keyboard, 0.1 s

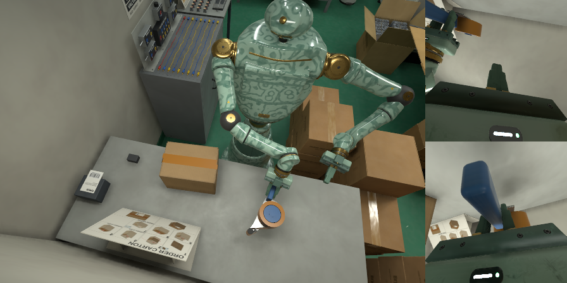R 252 1001 275, -25 81 -52, 91 0 -42, 22. L 476 908 307, -53 15 -83, 84 0 -54, 0. Base. Camera 1148, -2 87 49, 100 2 0

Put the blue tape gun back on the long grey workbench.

R> x21 B 1 0 3.2
